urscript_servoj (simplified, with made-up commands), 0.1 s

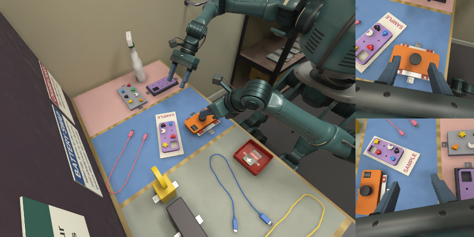R joints 80 73 -81 109 -109 54 26, 543 -324 125, 61 17 -77, 26 -97 -1, 62. L joints 62 3 -51 77 -113 78 -29, 524 -124 119, 11 -63 -77, -99 -9 -8, 54. Torso joints 261. Base. Camera 814 172 584, -29 -55 -78, -84 54 -7
right: servoj([1.4049, 1.2673, -1.4198, 1.8969, -1.8962, 0.9406, 0.4579])
right: rq_move(111)
left: servoj([1.0881, 0.0456, -0.8988, 1.3402, -1.9805, 1.3571, -0.5110])
left: rq_move(130)
set_torso([0.261])
set_base([0.000, 0.000, 0.0000])

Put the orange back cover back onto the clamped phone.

right: servoj([1.4034, 1.2672, -1.4209, 1.8966, -1.8981, 0.9390, 0.4588])
left: servoj([1.1149, 0.0838, -0.8572, 1.3890, -1.9438, 1.4247, -0.4925])
set_base([0.000, 0.000, -0.0001])
